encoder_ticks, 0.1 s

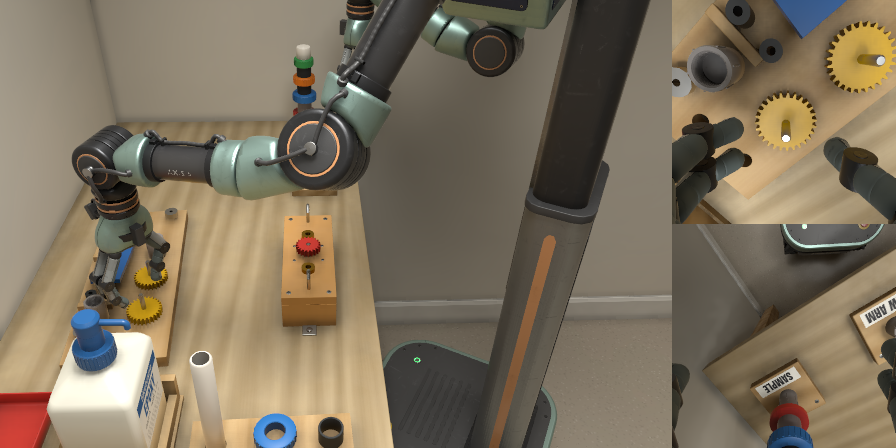R joints -1 -7 115 -8 -114 -93, 395 -211 188, 0 0 -100, 0 100 0, 126, tips 0 -75 146, 12 74 147, -12 74 147. L joints 10 32 71 31 -84 69, 455 477 87, 0 0 -100, -20 -98 0, 54, tips 0 36 145, 12 -35 146, -12 -35 146. Torso joints 872. Base. Camera -159 991 751, 36 -72 -59, -89 -46 1
2033,1970,3360,1962,753,988,126,0,-75,146,12,74,147,-12,74,147,2166,2411,2859,2403,1091,2829,54,0,36,145,12,-35,146,-12,-35,146,872,0,0,2048

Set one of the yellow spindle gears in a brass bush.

2034,1970,3359,1963,753,988,126,0,-75,146,12,74,147,-12,74,147,2169,2403,2844,2395,1102,2824,58,0,39,145,12,-38,146,-12,-38,146,872,0,0,2048
